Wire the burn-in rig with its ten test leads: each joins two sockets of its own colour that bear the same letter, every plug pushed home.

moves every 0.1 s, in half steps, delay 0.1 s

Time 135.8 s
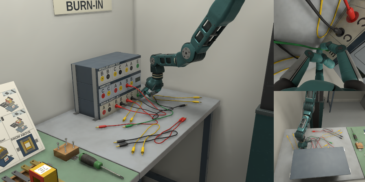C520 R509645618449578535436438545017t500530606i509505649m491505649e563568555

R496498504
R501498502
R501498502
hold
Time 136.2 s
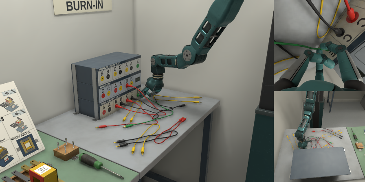C520 R510645618448577536437436544017t500530606i510506649m491505649e565570553

hold
Ri495497495m504498495
Ri511506498m489506498
hold
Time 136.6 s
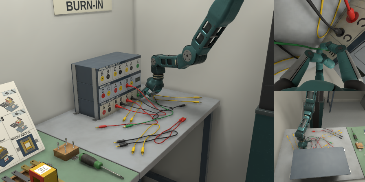C520 R510645618447577536437436544018t500529606i510506649m491505649e565570553

Ri511506498m489506498
R501502497i507504502m494504502
Ri500500504m500500504
Ri496498504m504498504
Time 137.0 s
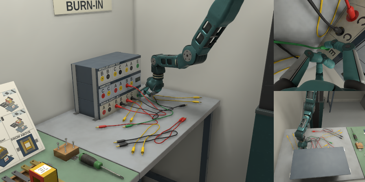C520 R510645618447577537437436544035t500530606i521512647m480512647e565570553

Ri495497503m504498503
Rm502499502
hold
hold
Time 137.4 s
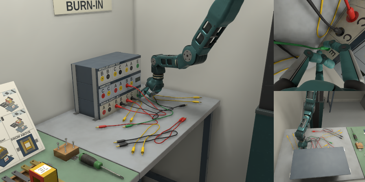C520 R510645618447577537437436544030t500530606i518510652m482510652e565570553

R523492484501500502500
R550482466504504503500
R568478448504524503500
R575474440501544502500
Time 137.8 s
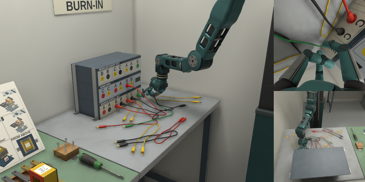C520 R516642613448575540439434545030t500530606i517510652m482510652e571575546

R571472440501552502500
R558468451499556503500
R538456474499558503500
R526444498496558502500
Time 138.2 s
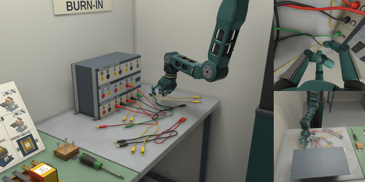C520 R531635602466575557462434565030t500530606i517510652m482510652e582582529

R526442512496558502500
R530448516497558504500
R536460518496556504500
R542468521495556503500
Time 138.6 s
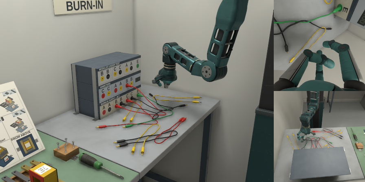C520 R538624605492576565495435576030t500529606i517510652m482510652e581582529

R544478525495558503500
R545488527495558503500
R547494528495556503500
R548498529496556504500
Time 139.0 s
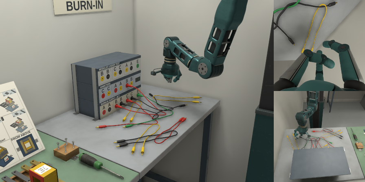C520 R549619610517579559530439573030t500530606i517510652m482510652e579580534

R548504529496558504500
R551506530496558504500
R551510530496556504500
R552514532496556504500
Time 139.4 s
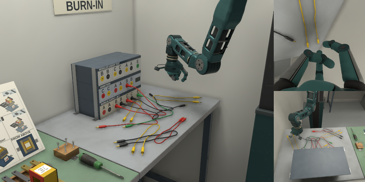C520 R560620616537582544560443555030t500529606i517510652m482510652e578578542

R553522534496556504500
R555528533496556506500
R555540533496556506500
R553552534496554504500
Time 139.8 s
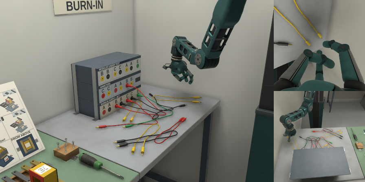C520 R572626623549585522581447526030t500530606i517510652m482510652e579575551

R547560530496548504500
R539564525496542504500
R528556515496528502500
R514542506496514502500
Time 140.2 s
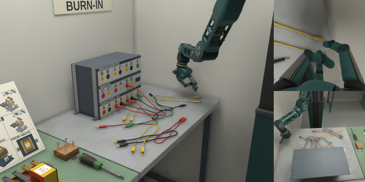C520 R582639629550586500586450498030t500529606i517510652m482510652e581568563

R504524500
hold
hold
hold
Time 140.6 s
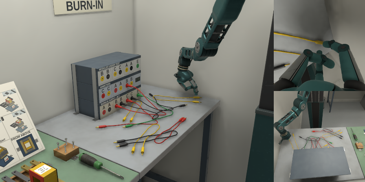C520 R583644629550587497587450496030t500530606i517510652m482510652e582565568

R502516499
R502532499
R502528499
R500518500
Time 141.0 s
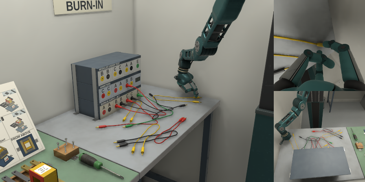C520 R584648629550587497587450496030t500530606i517510652m482510652e582564569

R500512500
hold
hold
R499500498
hold
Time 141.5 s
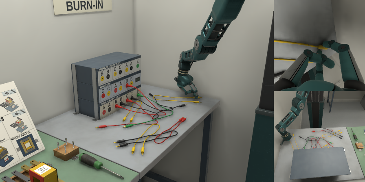C520 R584650629550587498587450496030t500529606i517510652m482510652e581562571

hold
Ri491495500m509495500
Ri478487486m522487486
Ri478487486m522487486
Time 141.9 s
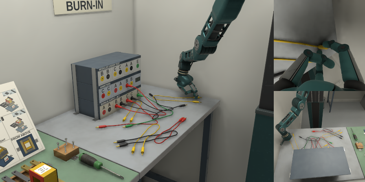C520 R584650628550587498587450496027t500530606i515509653m484509653e581562571

Ri479488484m521488484
Ri479488484m521488484
hold
hold
hold
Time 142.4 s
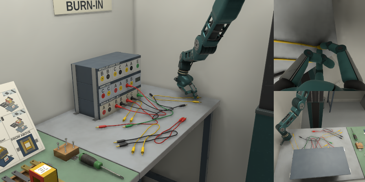C520 R584650628550587498587450496019t500529606i510506650m489506650e581562571

hold
hold
R479476499499492494500
R460452496500484487500
R451442487502472477500
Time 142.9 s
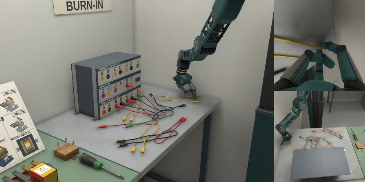C520 R581646629552585500585448500019t500530606i510506650m489506650e580563570

R452442479501462466500
R454446476502458463500
R461450475505456466500
R464454473507452470500
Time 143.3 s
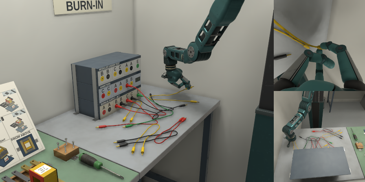C520 R571634625568571519568429520019t500530606i510506650m489506650e572568560

R464456469509450473500
R465462466511450477500
R463466462508448480500
R461468462504446487500
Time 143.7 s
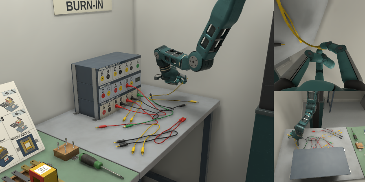C520 R563624619567555550542416536019t500530606i510506650m489506650e571575545

R459472462502444495500
R461476463498444496500
R463480462498444496500
R460484464501442497500
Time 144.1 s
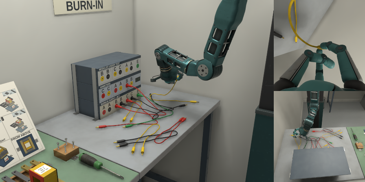C520 R553618611542552574519415549019t500530606i510506650m489506650e577581531

R457488468503442496500
R457490472504444498500
R454492476504444498500
R452494479501444497500
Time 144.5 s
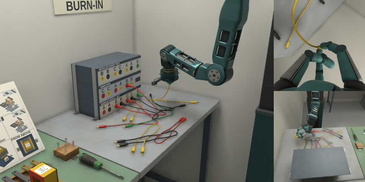C520 R543615604507550586496414550019t500529606i510506650m489506650e585583521

R450496485497444495500
R447498488493444495500
R442498491489444492500
R435500495487444488500
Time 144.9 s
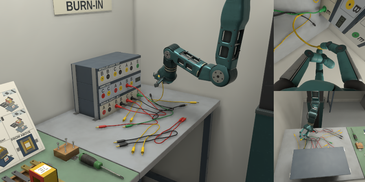C520 R531614601473553580472416546019t500530606i510506650m489506650e589583518

R429502497486446485500
R420504497484450481500
R416510497481454476500
R434520506478470469500
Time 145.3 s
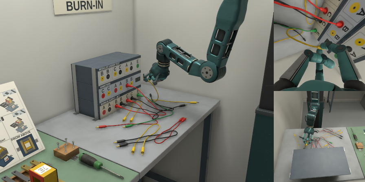C520 R514615599452566558445426538019t500530606i510506650m489506650e580582527

R458526519476486465500
R472524521477496471500
R482516518484500481500
R491508509491500491500
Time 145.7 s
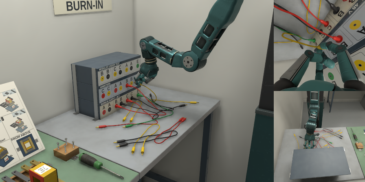C520 R505621602464584541426448543019t500530606i510506650m489506650e563574541

hold
hold
hold
hold
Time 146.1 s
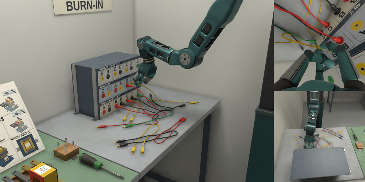C520 R504622603466586539425450544019t500530606i510506650m489506650e559572544

R495500503500502500500
R489500505501502502500
R491500504501502502500
R495500503
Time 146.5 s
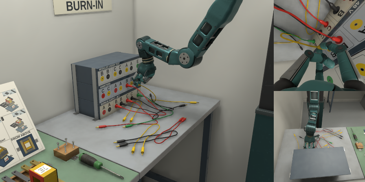C520 R503622603466585539426450544019t500529606i510506650m489506650e559571545

hold
R496498502
hold
R496500502
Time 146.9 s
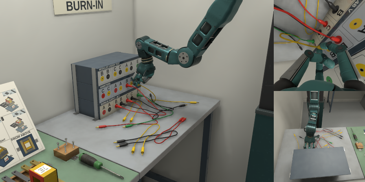C520 R502622604466585539426450545019t500530606i510506650m489506650e558571545

R496500502
hold
hold
R500500500
hold
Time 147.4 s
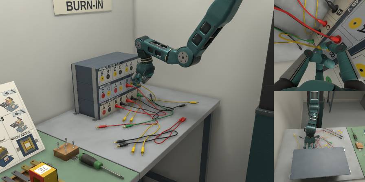C520 R502622604466585539426450545019t500529606i510506650m489506650e557570546

hold
R496500504
R490500507
R488500508
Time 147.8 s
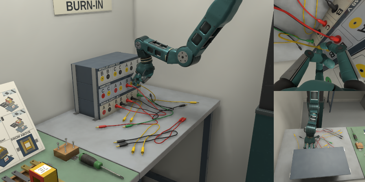C520 R501622604466585539426450545019t500530606i510506650m489506650e557570546

R488498508
R491500504
hold
hold
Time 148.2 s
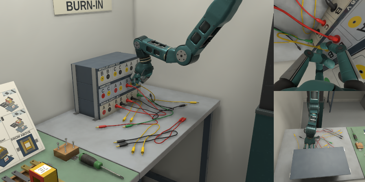C520 R500622605466585539426450545019t500530606i510506650m489506650e556569547

hold
Ri496498495m504498495
Ri511506498m489506498
hold
Ri513508500m487507499
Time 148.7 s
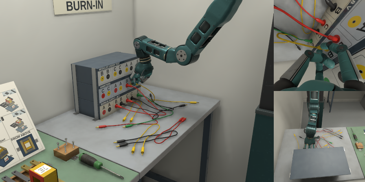C520 R499621606466585540426450545021t500529606i511507648m488507648e555569547

Ri504502503m496502503
Ri498499504m502499504
Rm505497504
Ri496498502
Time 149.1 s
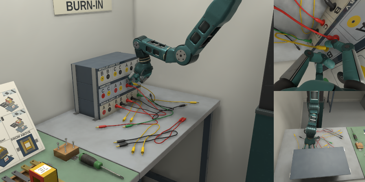C520 R499622606466585539426450545036t500530606i521512651m478513650e555568547

hold
hold
hold
R508502498505498506500
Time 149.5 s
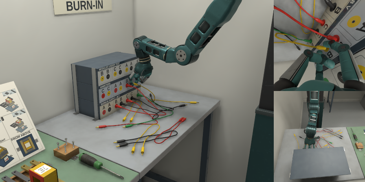C520 R499622606466585539426450545030t500530606i518510653m482510652e555569547

R513506496512496514500
R516508492513494518500
R514506493511494517500
R509504496507496510500
